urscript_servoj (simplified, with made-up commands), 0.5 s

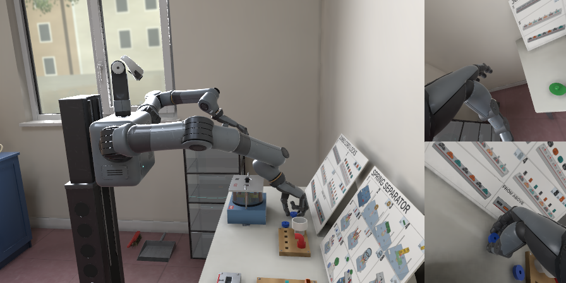R joints 94 39 -107 68 -106 45 -110, 691 -74 18, 1 0 -100, 99 -11 1, 21, tips 16 26 124, 25 64 125, 6 64 125, -13 40 66. L joints 125 119 -116 127 -103 67 -131, 461 330 213, 0 0 -100, -96 -28 -1, 96, tips 17 32 109, 31 -126 110, 6 -127 111, -20 -126 107. Torso joints 580. Base. Camera 479 -1294 573, -7 97 -22, 100 6 -5
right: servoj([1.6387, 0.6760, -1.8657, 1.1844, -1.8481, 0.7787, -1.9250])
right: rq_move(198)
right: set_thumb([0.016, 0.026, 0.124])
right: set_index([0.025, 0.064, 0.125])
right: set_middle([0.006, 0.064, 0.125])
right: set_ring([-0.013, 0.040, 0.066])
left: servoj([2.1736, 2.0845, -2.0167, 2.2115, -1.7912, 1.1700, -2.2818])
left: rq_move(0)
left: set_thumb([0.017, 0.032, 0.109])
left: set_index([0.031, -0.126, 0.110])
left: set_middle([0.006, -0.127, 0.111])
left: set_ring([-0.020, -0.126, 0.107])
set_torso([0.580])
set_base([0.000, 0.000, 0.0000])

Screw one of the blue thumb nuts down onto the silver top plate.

right: servoj([1.6383, 0.6752, -1.8656, 1.1833, -1.8477, 0.7789, -1.9255])
right: rq_move(242)
right: set_thumb([0.018, 0.043, 0.119])
right: set_index([0.024, 0.055, 0.122])
right: set_middle([0.006, 0.056, 0.122])
right: set_ring([-0.013, 0.040, 0.061])
left: set_thumb([0.017, 0.032, 0.110])
left: set_index([0.031, -0.125, 0.110])
left: set_middle([0.006, -0.127, 0.112])
set_base([0.000, 0.000, 0.0002])
